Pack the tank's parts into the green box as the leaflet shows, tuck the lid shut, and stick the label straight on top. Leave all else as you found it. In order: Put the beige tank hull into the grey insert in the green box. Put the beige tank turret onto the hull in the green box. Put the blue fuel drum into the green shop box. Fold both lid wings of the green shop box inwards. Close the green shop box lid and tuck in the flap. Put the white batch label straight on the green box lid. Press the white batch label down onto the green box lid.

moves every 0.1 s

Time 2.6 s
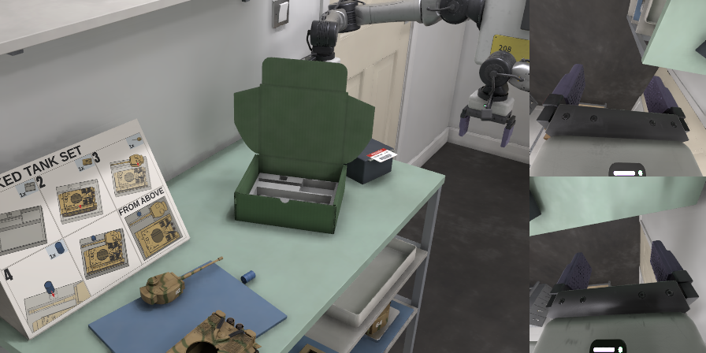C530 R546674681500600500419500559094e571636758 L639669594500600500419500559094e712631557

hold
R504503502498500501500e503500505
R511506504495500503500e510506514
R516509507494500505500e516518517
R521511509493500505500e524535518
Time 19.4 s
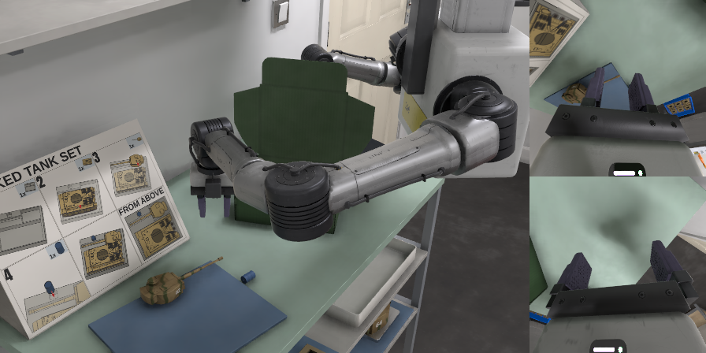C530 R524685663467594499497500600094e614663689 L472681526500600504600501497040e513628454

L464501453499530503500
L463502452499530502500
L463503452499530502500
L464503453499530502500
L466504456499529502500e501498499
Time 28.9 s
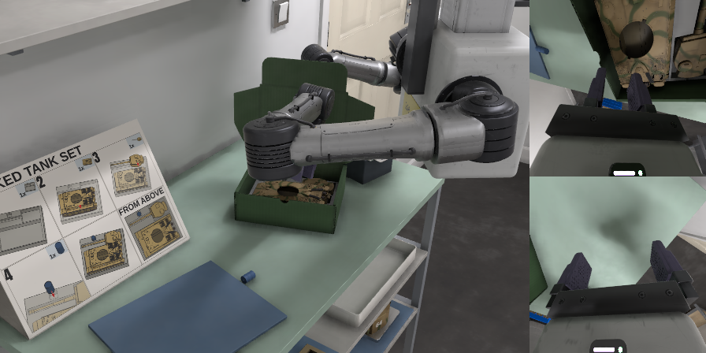C530 R524685663467594499497500600094e614663689 L522679564484597482565524572036e503624494

L485496468485526502500e499474488
L487499468484525501500e499463492
L488501469484524501500e500465494
L488503469483524500500
L490505470482523499500
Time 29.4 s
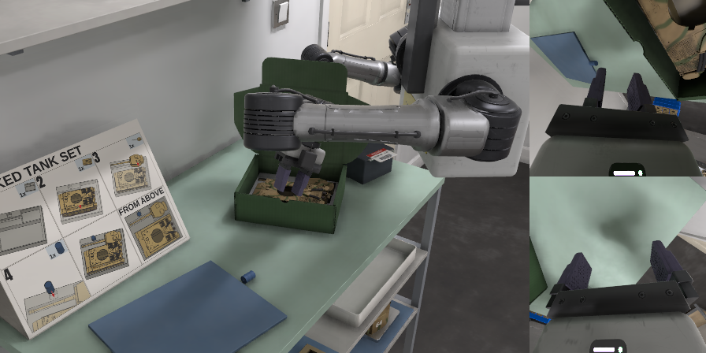C530 R524685663467594499497500600094e614663689 L514679547468589467588541524036e503609489

L491507470481523499500
L491510470480522498500
L490512470480521497500
L489514470479520496500
L488516469478520495500
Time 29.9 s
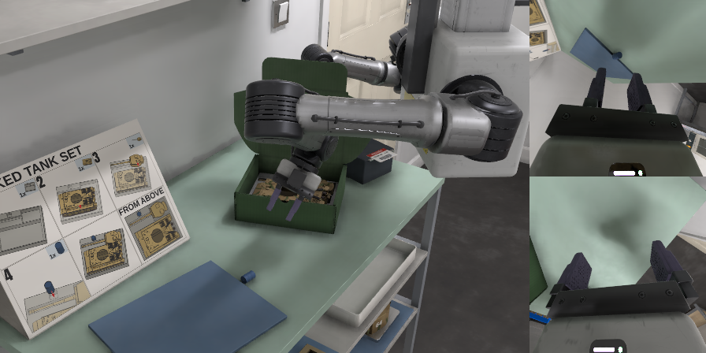C530 R524685663467594499497500600094e614663689 L507685528452574452588535466036e503605488

L487518469478519495500e500505502
L486519470478518495500e499506502
L486519472478516494500
L488515480481513495500
L492510488486509496500
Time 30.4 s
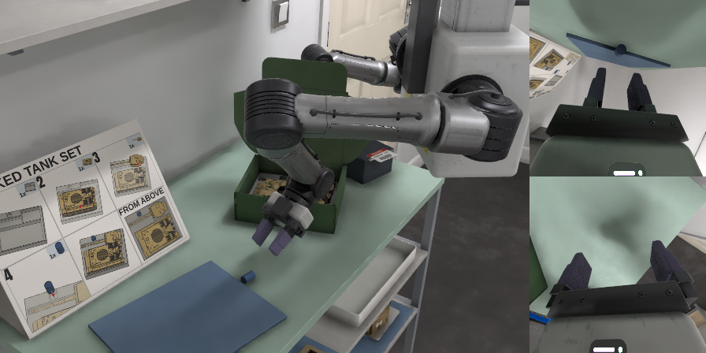C530 R524685663467594499497500600094e614663689 L500694514442558443574508434036e503607491

L496505494493504498500
hold
L500500500500500500500
hold
hold
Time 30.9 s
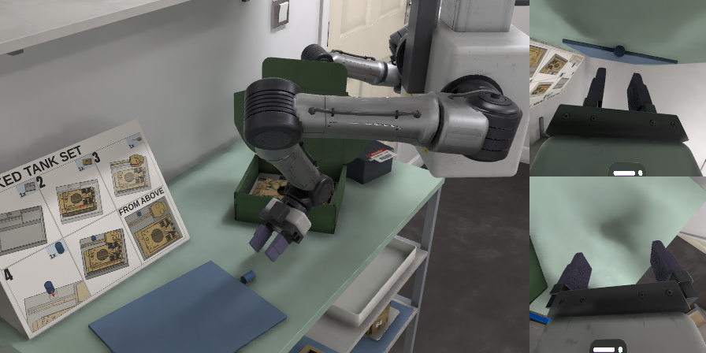C530 R524685663467594499497500600094e614663689 L499696512440554441570500429036e503608492

L495507496
L489515491
L487517488e500513486
L488514488e501517479
L491510490e501514480
